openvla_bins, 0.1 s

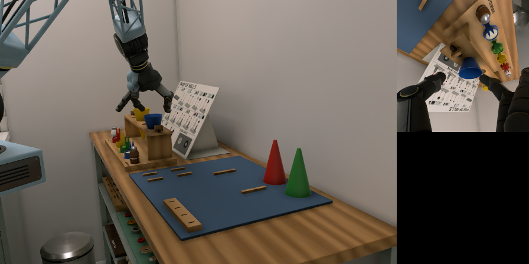R -160 -90 1327, 17 69 71, -96 -6 29, 77, tips 0 -51 176, 30 125 157, 0 49 178, -30 123 158. Base. Camera 411, -4 -97 -22

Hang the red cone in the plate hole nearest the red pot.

133 128 121 123 123 128 130 128 128 128 128 128 128 128 128 128 128 128 128 128 128 128
